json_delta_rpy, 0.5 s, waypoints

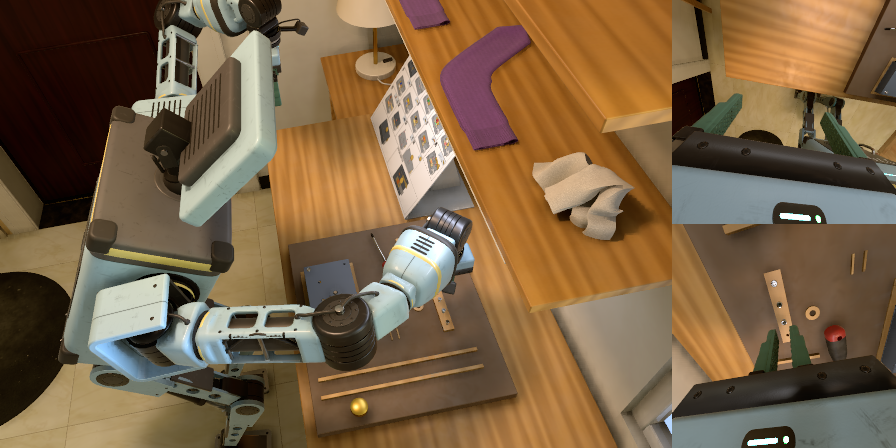R 623 -127 92, 1 0 -100, -100 -5 -1, 17. L 316 364 324, 0 0 -100, 0 -100 0, 110. Base. Camera 383 -764 1152, 2 63 -78, 99 -13 -7

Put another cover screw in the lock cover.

{"right": {"position": {"x": 0.8, "y": -0.9, "z": -49.3}, "rotation": {"roll": 0.0, "pitch": -0.1, "yaw": -0.1}}, "left": {"position": {"x": 0.1, "y": 0.1, "z": -0.1}}}
